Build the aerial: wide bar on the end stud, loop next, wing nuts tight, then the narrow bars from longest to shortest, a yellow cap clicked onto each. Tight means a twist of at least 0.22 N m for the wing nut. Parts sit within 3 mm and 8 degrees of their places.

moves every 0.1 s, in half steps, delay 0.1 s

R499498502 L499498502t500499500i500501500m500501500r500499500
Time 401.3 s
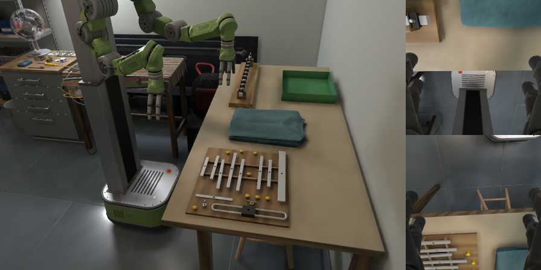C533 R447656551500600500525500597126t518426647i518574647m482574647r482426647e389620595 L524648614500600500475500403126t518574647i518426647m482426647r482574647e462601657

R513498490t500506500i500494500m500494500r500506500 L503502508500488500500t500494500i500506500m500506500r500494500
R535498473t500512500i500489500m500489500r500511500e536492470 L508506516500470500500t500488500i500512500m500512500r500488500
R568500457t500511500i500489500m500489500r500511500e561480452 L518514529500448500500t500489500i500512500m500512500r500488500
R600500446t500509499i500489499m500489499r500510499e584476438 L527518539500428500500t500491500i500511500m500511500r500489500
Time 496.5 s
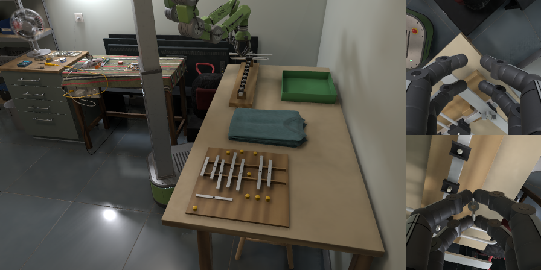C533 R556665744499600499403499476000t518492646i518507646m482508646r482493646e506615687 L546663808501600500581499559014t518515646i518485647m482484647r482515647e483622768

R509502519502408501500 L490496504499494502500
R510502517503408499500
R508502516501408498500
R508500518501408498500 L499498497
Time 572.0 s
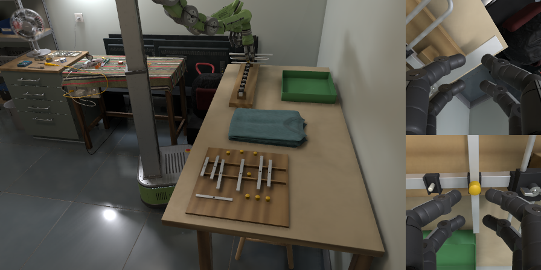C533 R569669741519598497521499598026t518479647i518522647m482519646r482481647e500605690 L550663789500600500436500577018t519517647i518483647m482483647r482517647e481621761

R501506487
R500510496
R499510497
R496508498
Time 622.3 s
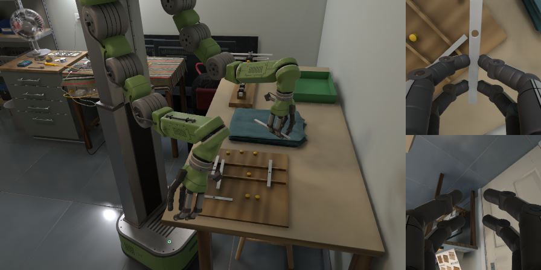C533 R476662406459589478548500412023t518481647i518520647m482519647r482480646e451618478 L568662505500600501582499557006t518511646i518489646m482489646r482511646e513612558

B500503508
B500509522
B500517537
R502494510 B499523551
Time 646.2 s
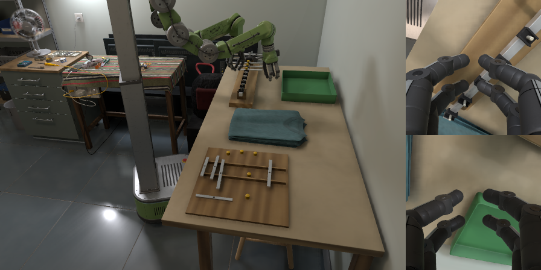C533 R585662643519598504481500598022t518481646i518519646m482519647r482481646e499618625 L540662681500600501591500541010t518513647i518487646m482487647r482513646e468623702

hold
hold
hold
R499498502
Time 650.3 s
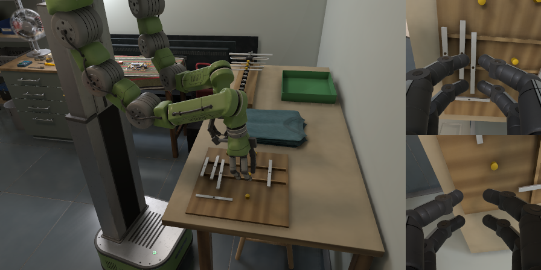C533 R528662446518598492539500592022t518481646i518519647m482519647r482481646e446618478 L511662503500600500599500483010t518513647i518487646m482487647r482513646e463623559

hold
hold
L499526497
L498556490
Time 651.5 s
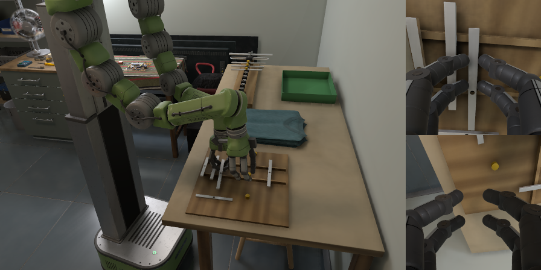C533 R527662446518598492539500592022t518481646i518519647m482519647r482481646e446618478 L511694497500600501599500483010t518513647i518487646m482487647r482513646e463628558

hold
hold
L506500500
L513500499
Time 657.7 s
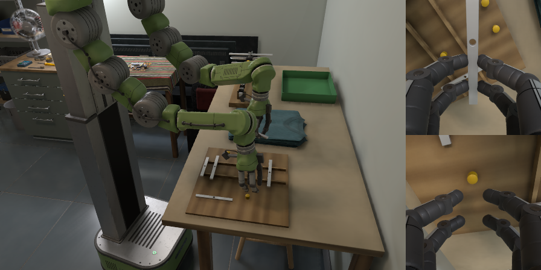C533 R536685456517598493538500592022t518481646i518519647m482519647r482481646e450619482 L546662506498600500572501570006t518510646i518488646m482489646r482511646e485613552

R499516502
R497534501500498500500
R497542501
R497540501
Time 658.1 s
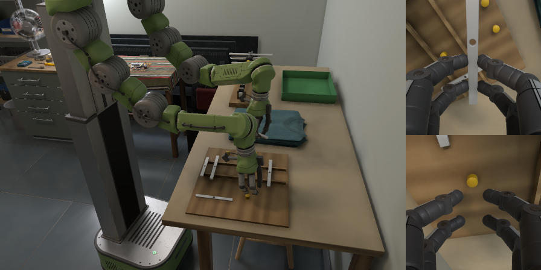C533 R536689456517598493538500593022t518481646i518519647m482519647r482481646e451619482 L546662506499600500572501570006t518510646i518488646m482489646r482511646e485613552

R497534501
R497526501
R497510501 L497498503
hold
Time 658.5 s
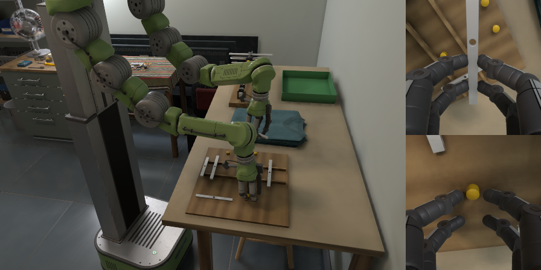C533 R536696456517598493537500593022t518481646i518519647m482519647r482481646e452619481 L546662506499600501572501569006t518510646i518488646m482489646r482511646e485613552

hold
hold
Rt500502500i500498500m500497500r500502500 L498496499
Rt500504500i500496500m500495500r500505500 L498494499498498499500t500488494i500518491m500518491r500483492
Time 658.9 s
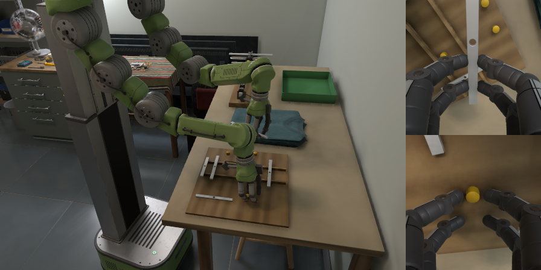C533 R536696456517598493537500593022t518481646i518519646m482519647r482481646e451619481 L545662506499600500572501569006t518510646i518488646m482489646r482511646e485613552

Rm500495500
Rt500504500i500495500m500495500r500505500 L497496503t500489495i500518492m500517492r500484493
Rt500504500i500495500m500495500r500505500 L497494501i500517492m500516493
Rm500495500r500505500 L497494501
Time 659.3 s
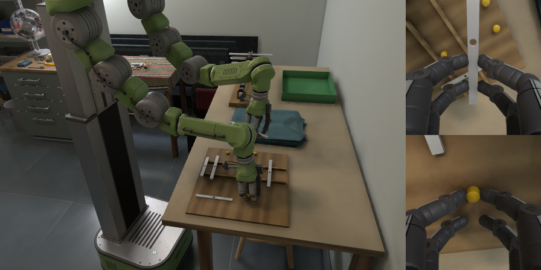C533 R536696456517598493537500593014t518485646i518515647m482514647r482486646e451619481 L545662506499600500571501570007t518511646i518488646m482489646r482511646e485613552

Rt500499500i500501500m500495500r500505500 L497494501
R497496501m500494500r500505500 L497496501
R497476501m500494500r500505500
R500450500500504500500r500505500
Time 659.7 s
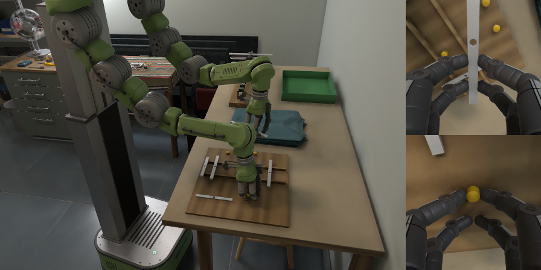C533 R535696456517598493537500593015t518485647i518516647m482509647r482491647e451619481 L545661506499600500571501570007t518511646i518488646m482489646r482511646e485613552

R500420500500518500500t500505498i500492497m500494497r500505497
R499398502500532500500t500510497i500486495m500488494r500511494
R498386504499542502500t500499500i500499500m500498499r500502499
R499390502501546503500t500503499i500495498m500492497r500508497
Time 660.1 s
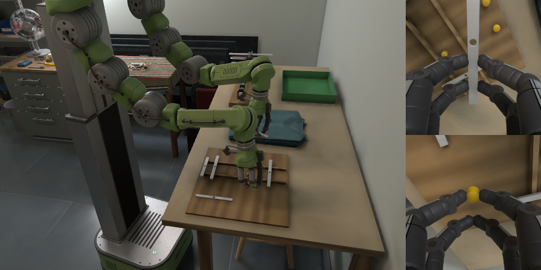C533 R536679456517598490551500586011t518486646i518514646m482505646r482494646e450619482 L545661506499600500571501570007t518511646i518488646m482489646r482511646e485613552

R499412502501540503500t500507497i500489496m500486494r500514495
R499440502499530502500t500512495i500485493m500482491r500518491
R499468502499516502500i500485494
R500486500500506500500
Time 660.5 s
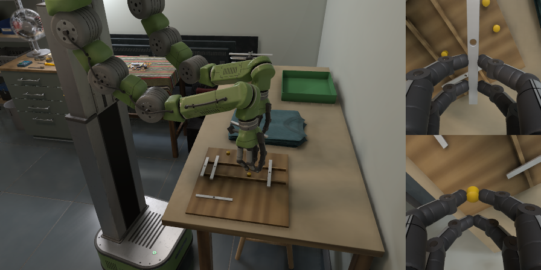C533 R536663456513598487571500571011t518486646i518513646m482505647r482494646e453615483 L545661506499600500571501570007t518511646i518488646m482489646r482511646e485613552

hold
hold
hold
B500504504
B501512510
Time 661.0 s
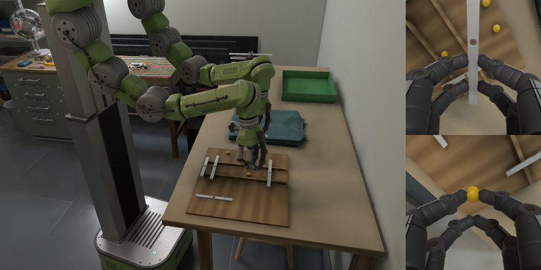C533 R536662456513598487572500570011t518486646i518513646m482505647r482494646e453615483 L545661506499600500571501570007t518511646i518488646m482489646r482511646e485613552

R498498504 B501522518
B502530525
B502539532
B502546539
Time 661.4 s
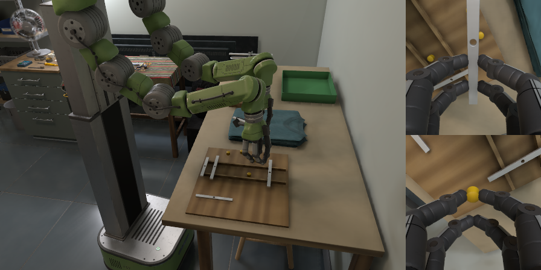C533 R543663468514598488568499573011t518486646i518513646m482505647r482494646e460615492 L550661519499600500568500573007t518511646i518488646m482489646r482511646e488613563

B501553544
B501557549
B501562552
B501565555
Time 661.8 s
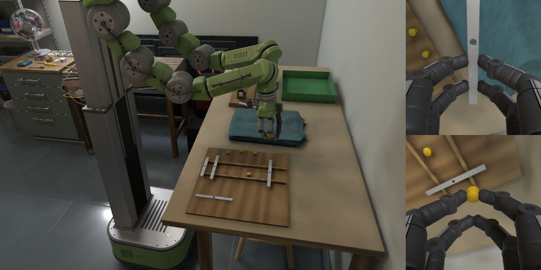C533 R561663506515598489559500581011t518486646i518513646m482505647r482494646e475615519 L562661557499600500559501581007t518511646i518488646m482489646r482511646e494613593

B502567556
B502568558
R497498503 B501568558
B501566556
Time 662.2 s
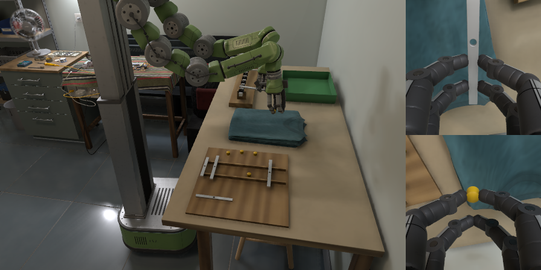C533 R576662557517598492545500589011t518486646i518513646m482505647r482494646e489615556 L569661608499600499545501589007t518511646i518488646m482489646r482511646e497613632

L494496500501500498500 B501563553
B502559549
L495496496 B501553545
B502546539
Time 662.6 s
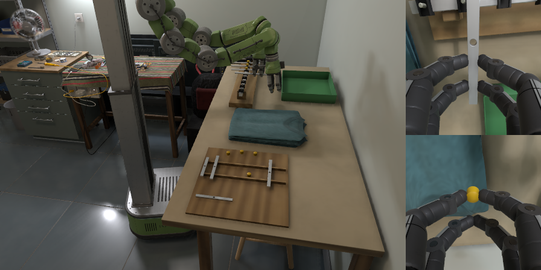C533 R583662609518598494531500595011t518486646i518513646m482505647r482494646e497615594 L568661658500600499530501595007t518511646i518488646m482489646r482511646e493613670

B501539533
B502532526
B501523519
B501513512
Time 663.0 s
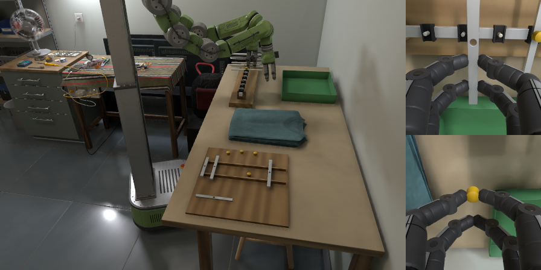C533 R583662639518598496522500598011t518486646i518513646m482505647r482494646e499615619 L564661687500600499522501598007t518511646i518488646m482489646r482511646e487613694

hold
hold
hold
hold
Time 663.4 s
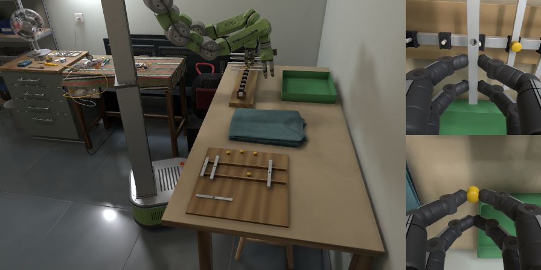C533 R582662649518598496519500598011t518486646i518513646m482505647r482494646e499615624 L562661695500600499519501598007t518511646i518488646m482489646r482511646e486613699

hold
hold
L505520509500502500500
L514542508500506500500
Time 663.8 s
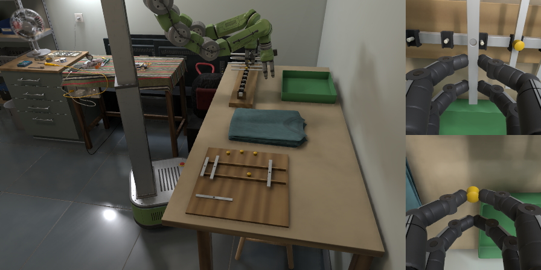C533 R582662648518598497519500598011t518486646i518513646m482505647r482494646e499615623 L562661695500600500519501598007t518511646i518488646m482489646r482511646e486613699

L518552508500506500500
L517546507500506500500
L508528506
hold
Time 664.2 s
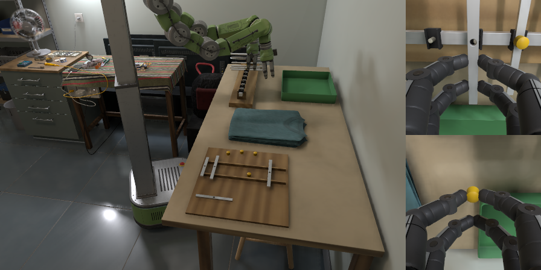C533 R582662648518598497519500598011t518486646i518513646m482505647r482494646e499615624 L566671697499600500523501597007t518511646i518488646m482489646r482511646e489612699

hold
hold
hold
hold
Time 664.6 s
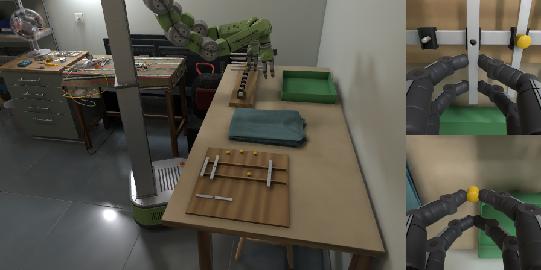C533 R582662648518598497519500598011t518486646i518513646m482505647r482494646e499615624 L566672697499600500523501597007t518511646i518488646m482489646r482511646e489612699

L501510498499500502500
L503522497501500503500
L501526498501500503500
L498522499
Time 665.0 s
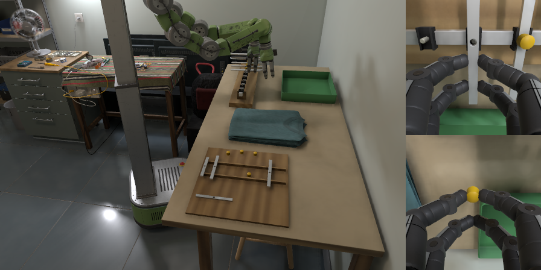C533 R582662648518598497519500598011t518486646i518513646m482505647r482494646e499615624 L566674697498600499523501597007t518511646i518488646m482489646r482511646e490611699

L497516501
L497508501
L497504501
hold
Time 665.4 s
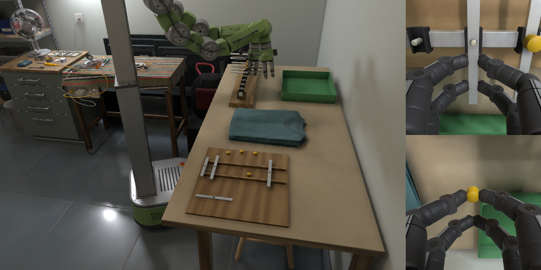C533 R582662648518598497519500598011t518486646i518513646m482505647r482494646e499615624 L567678697497600500523501597007t518511646i518488646m482489646r482511646e491611699

L497498501
hold
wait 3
L496496500
hold
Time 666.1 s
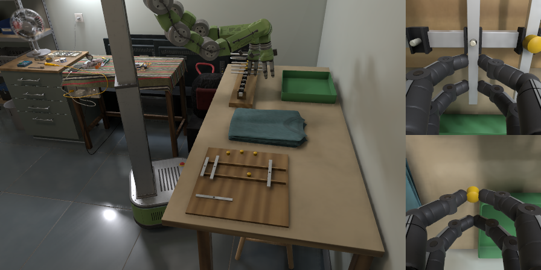C533 R582662648518598497519500598011t518486646i518513646m482505647r482494646e499615624 L567678697497600500523501597007t518511646i518488646m482489646r482511646e491611699

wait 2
Lt500494498i500508497m500508497r500492497
L498496499t500499500i500501500m500501500r500499500
Lt500501500i500499500m500499500r500501500
L496490500t500502500i500499500m500499500r500501500
L496472500t500502499i500498499m500498499r500502499
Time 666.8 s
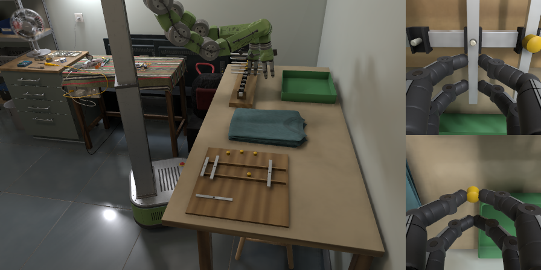C533 R582662648518598497519500598011t518486646i518513646m482505647r482494646e499615624 L567678697498600500523501597009t518512647i518486647m482487647r482513647e491611699

R494498504 L492452508500496500500t500502499i500498499m500498499r500503499
R486502524 L477450540500478500500t500503500i500497500m500497500
R474504552 L457462577502458501500i500499500r500502500
R462508586 L444474602503446499500r500501501
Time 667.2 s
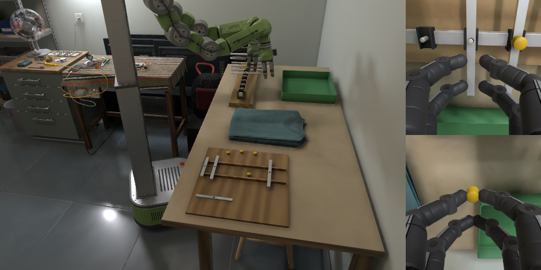C533 R582663650518598497519500598011t518486646i518513646m482505647r482494646e499615624 L565671700498600500517501598014t518515646i518484646m482485646r482515646e489612701

R451510612500502500500 L440480614501442498500t500501500i500500501m500499500
R446514625 L437484615500440500500t500501500i500499501
R443514626 L440484614500440500500
R446514620 L442484608502442501500
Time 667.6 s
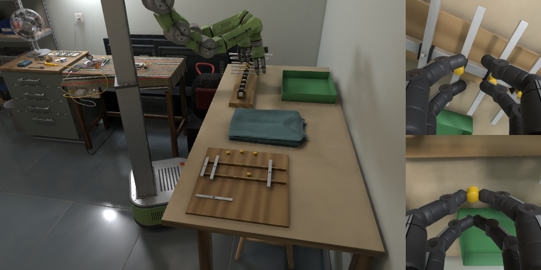C533 R574665667518598496520500598011t518486646i518513646m482505647r482494646e496614633 L555666719500600500483500599017t518516647i518484646m482484647r482517646e479619710

R449514611501502498500 L445486601502446501500
R458510591 L454488578502456501500
R469506563 L469490554502470501500
R482500532 L482494527501484503500
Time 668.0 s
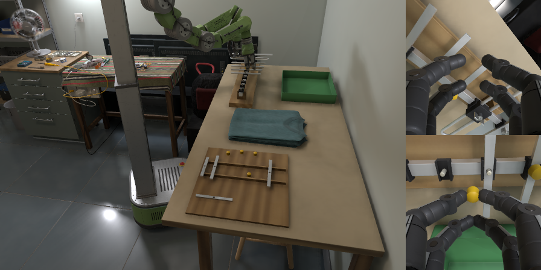C533 R563668694519598495521501598011t518486646i518513646m482505647r482494646e494611645 L543663742501600499444501583018t518517647i518483647m482484646r482516647e472621717

hold
hold
R500498496502500501500
R499498497
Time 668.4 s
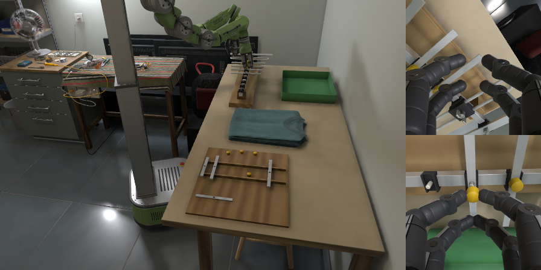C533 R561669699519598495521500598011t518486646i518513646m482505647r482494646e493610647 L541663746500600500438500579018t518517647i518483647m482484646r482516647e472621718

R499500497
R498508495
R498516495502500501500
R498514495
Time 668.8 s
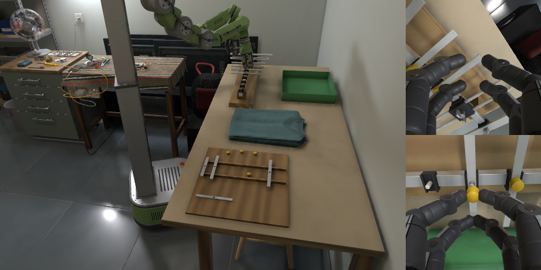C533 R561669699518598496521500598011t518486646i518513646m482505647r482494646e493610647 L541663746500600500438500579018t518517647i518483647m482484646r482516647e472621718

hold
hold
R497498497
Rt500511495m500482490r500518491
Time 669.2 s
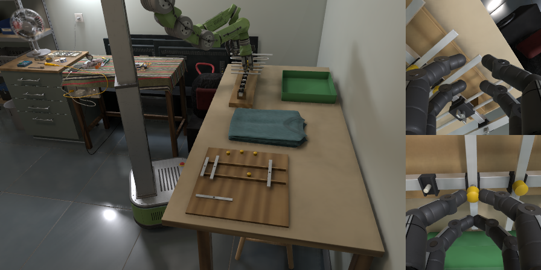C533 R561671698518598497521499598011t518486646i518513646m482505647r482494646e493610647 L541663746500600500438500579018t518517647i518483647m482484646r482516647e472621718

R497500497498500499500
R497502497
R497506497
R497508497
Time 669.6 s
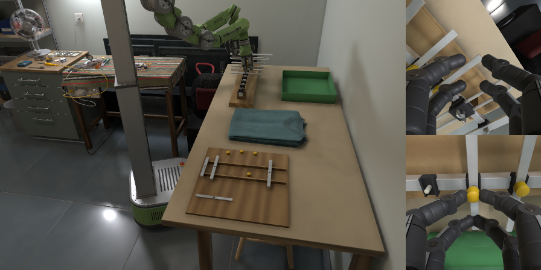C533 R561672698518598496521500598011t518487645i518513646m482505646r482494646e493610647 L541663746500600500438500579018t518517647i518483647m482484646r482516647e472621718

R497506497
hold
hold
hold
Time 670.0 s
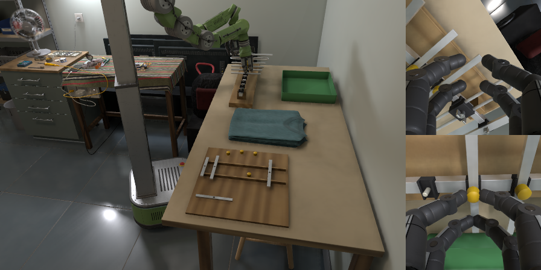C533 R561673698518598496521500598011t518487645i518514646m482505646r482494646e493610647 L541663746500600500438500579018t518517647i518483647m482484646r482516647e472621718

Ri500484493m500481490
hold
R499498493
hold
hold
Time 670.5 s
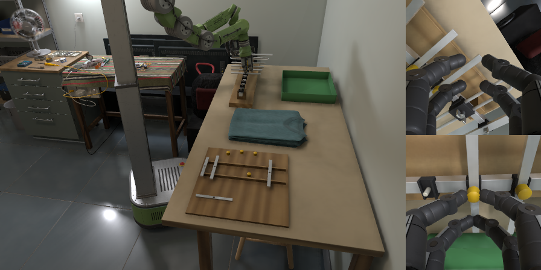C533 R561673698518598496521500598011t518487645i518514646m482505646r482494646e493611647 L541663746500600500438500579018t518517647i518483647m482484646r482516647e472621718

hold
Rt500505498i500491497m500490496r500510496
Rt500499500i500499500m500499500r500501500
Ri500501500m500501500r500499500
